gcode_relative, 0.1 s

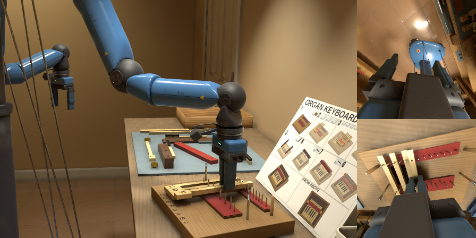R 123 -703 924, 0 -1 -100, -55 -84 1, 11. L 344 216 986, 0 0 -100, 0 -100 0, 94. Base. Camera -739 -1146 1300, 80 56 -21, 57 -82 2

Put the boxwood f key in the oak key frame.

T1 G91 G1 X0.0 Y-0.1 Z-2.5 A0.0 B0.0 C0.0 S0.4
